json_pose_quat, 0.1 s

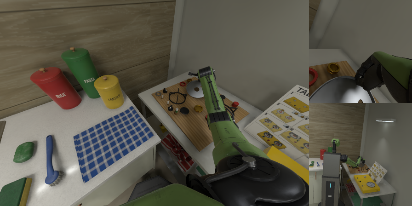R 647 -568 926, 21 -23 -95, 64 -70 31, 0, tips 15 43 123, 24 52 125, 6 53 125, -10 38 58. Base. Head -18 48. Camera 125 -25 1405, 64 -21 -74, -31 -95 0
{"arm": {"position": [0.647, -0.568, 0.926], "rotation": [0.146, 0.921, 0.358, 0.056], "gripper": 0.000, "thumb": [0.015, 0.043, 0.123], "index": [0.024, 0.052, 0.125], "middle": [0.006, 0.053, 0.125], "ring": [-0.010, 0.038, 0.058]}, "base": [0.000, 0.000, 0.000], "head": [-0.315, 0.838]}

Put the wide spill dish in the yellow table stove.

{"arm": {"position": [0.650, -0.559, 0.938], "rotation": [0.182, 0.902, 0.383, 0.079], "thumb": [0.020, 0.075, 0.104], "index": [0.019, 0.034, 0.116], "middle": [0.005, 0.038, 0.116]}}
